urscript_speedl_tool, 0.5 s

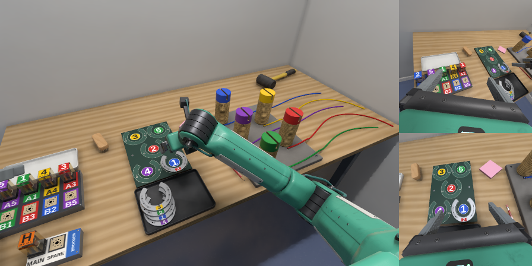R -63 491 516, -29 78 56, 88 -1 48, 110. L -438 361 298, 8 59 80, 100 -6 -6, 110. Camera 1415, 0 65 76, 100 0 0

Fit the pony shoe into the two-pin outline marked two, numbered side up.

speedl(in_tool([-0.034, -0.026, 0.115, -0.07, -0.08, 0.10]), a=5) # right
rq_move(0) # right
speedl(in_tool([0.000, 0.000, 0.000, 0.00, 0.00, 0.00]), a=5) # left
rq_move(0) # left
